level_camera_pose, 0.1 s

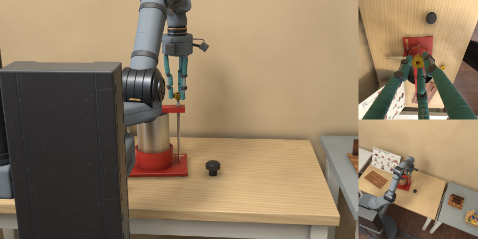R -10 456 1663, 0 100 0, 65 0 -76, 32. Base. Camera 723, 0 31 95, 100 1 0
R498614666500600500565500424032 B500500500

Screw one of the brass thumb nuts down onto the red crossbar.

R498615666500600500565500424025
